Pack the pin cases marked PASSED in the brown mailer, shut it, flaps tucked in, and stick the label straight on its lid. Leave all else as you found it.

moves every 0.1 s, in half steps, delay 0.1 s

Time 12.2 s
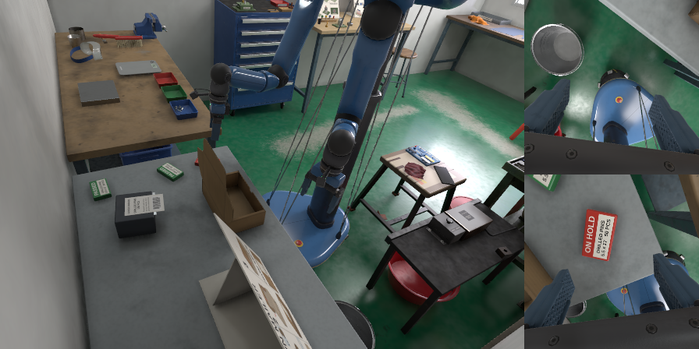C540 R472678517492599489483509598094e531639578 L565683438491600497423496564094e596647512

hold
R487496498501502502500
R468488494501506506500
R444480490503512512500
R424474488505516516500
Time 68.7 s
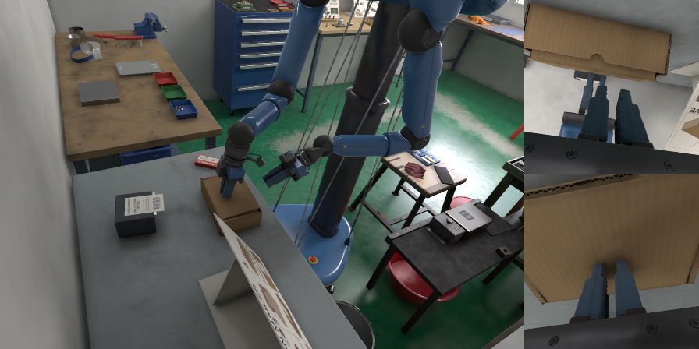C540 R490691445485599493543500410014e531632522 L523680454420547462543500410014e648641485

R498516501 L499500498
R498514499
hold
hold
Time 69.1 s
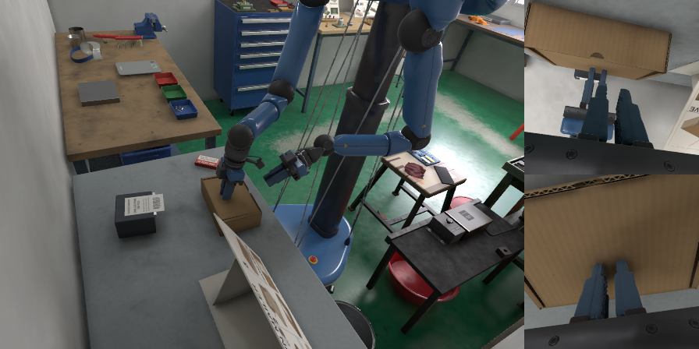C540 R490692445485599493543500410014e531631522 L523680454420547462543500410014e648640485

hold
hold
hold
L498502499
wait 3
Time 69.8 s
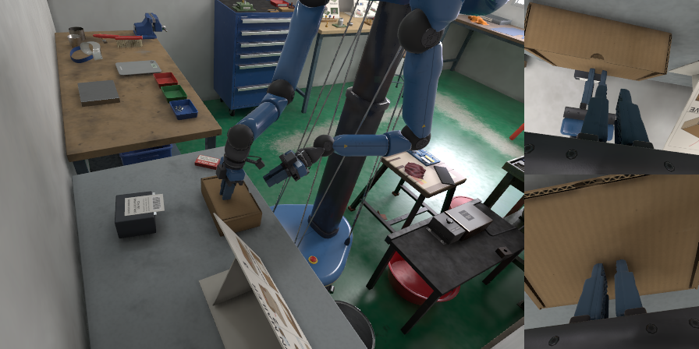C540 R490692445485599493543500410014e531631522 L523680454420547462543500410014e648641485

R498488501
R498468501498502501500
R499452496491508496500 L500500500
R501450498481514491500
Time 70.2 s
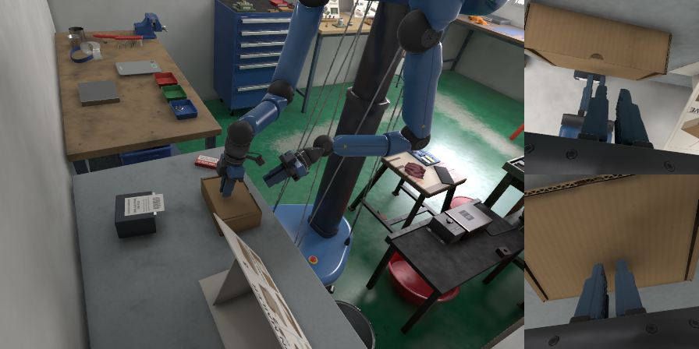C540 R490686445486598490541497409014e531632523 L523680453420547462543500410014e648641485

R502466499473522485500
R501488502470528482486
R500496506471532479500
R498498513473536479500 L498500499500498500500
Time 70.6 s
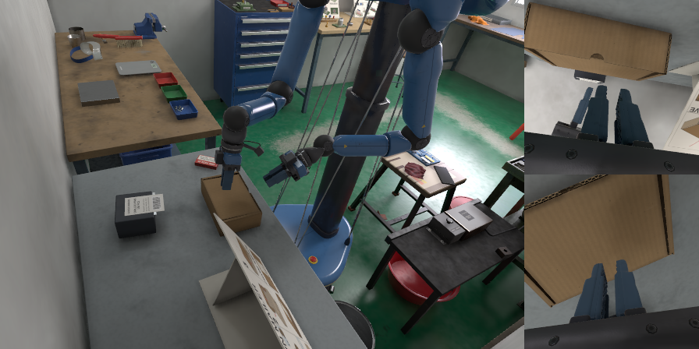C540 R490681445495596471520473406014e531636531 L523680454420547462543500410014e648641485

R495498520479538479500 L484498494507494502500
R495496526483540478500 L466496489516492504500
R492496531487540477500 L446494484523488506500
R490496536491540476500 L432492480529484508540
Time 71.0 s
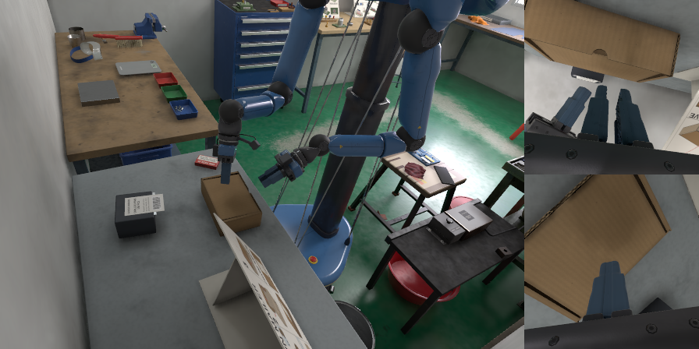C540 R489681451500591459485460410000e532640540 L516679451421549462548511413014e641643485

R488496537493542475500 L420492475536480510540
R488498537493542475500 L413494473538478510540
R486496537495540476500 L411494473538478510540
R486494537497540476500 L412496475539478512527
